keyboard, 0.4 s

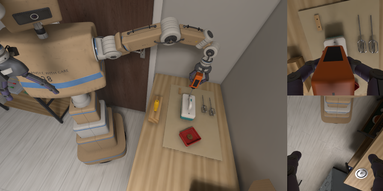R -381 368 288, 0 100 0, 98 0 22, 126, tips 0 -74 146, 0 74 147. L 365 607 604, 1 100 1, 93 0 -37, 36, tips 0 25 145, 0 -27 145. Base. Camera 838, 2 78 62, 100 -3 0

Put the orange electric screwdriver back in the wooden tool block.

R> a2 r1 L> a40 r19 s9 q2 x15
